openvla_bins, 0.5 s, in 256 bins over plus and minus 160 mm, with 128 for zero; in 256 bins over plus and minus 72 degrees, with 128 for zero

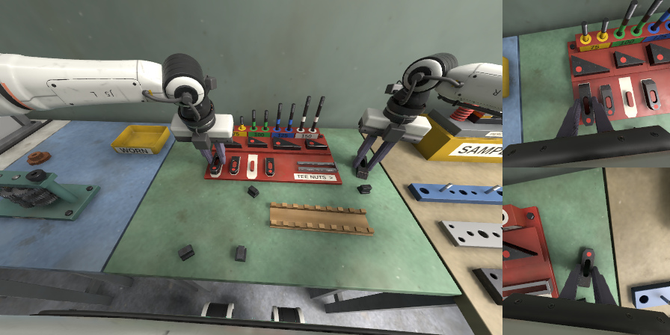R 344 -9 517, 0 67 74, 93 27 -24, 28. L -104 -26 504, 1 44 90, 100 4 -3, 28. Base. Head 3 48. Camera 393, 0 -67 -74

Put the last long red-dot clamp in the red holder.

128 128 128 128 128 128 1 128 132 132 128 128 128 0 128 128 128 128 128
